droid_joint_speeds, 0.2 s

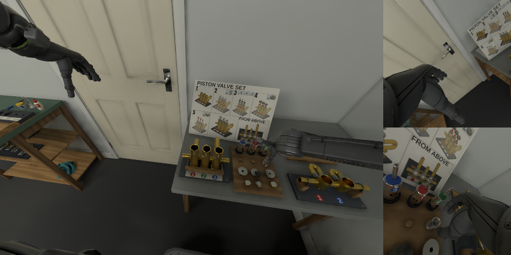R joints 106 53 -127 113 48 -67 104, 529 -276 74, 0 0 -100, 87 -49 0, 40, tips 13 13 104, 20 66 106, 5 66 106, -9 34 56, -18 33 50. L joints 168 75 -136 110 97 -81 30, 446 368 386, 0 0 -100, -100 0 0, 81, tips 13 10 103, 18 -89 104, 3 -90 105, -11 -90 102, -24 -88 86. Torso joints 696. Base. Camera 135 13 559, 72 11 -68, 15 -99 0

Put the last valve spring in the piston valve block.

[-0.01, -0.01, 0.01, -0.01, 0.03, 0.00, -0.03, 0.49, 0.000, 0.000, 0.000, 0.000, 0.000, 0.000, 0.000, 0.000, 0.000, 0.000, 0.000, 0.000, 0.000, 0.000, 0.000, 0.00, 0.00, 0.00, 0.00, 0.00, 0.00, 0.00, 0.00, 0.000, 0.000, 0.000, 0.000, 0.000, 0.000, 0.000, 0.000, 0.000, 0.000, 0.000, 0.000, 0.000, 0.000, 0.000, -0.001, 0.000, 0.000, 0.00]
